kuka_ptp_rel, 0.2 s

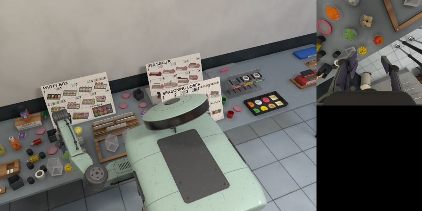R joints -107 105 80 96 -101 -104 44, 473 447 945, -12 7 -99, -56 -83 1, 64. Torso joints 610. Base. Camera -412 278 2107, 64 -25 -72, -36 -93 0

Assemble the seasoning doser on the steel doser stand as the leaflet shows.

PTP_REL {A1 1.73, A2 -1.05, A3 1.56, A4 -8.36, A5 3.40, A6 1.00, A7 12.97}
SET_torso({t1 0.8})
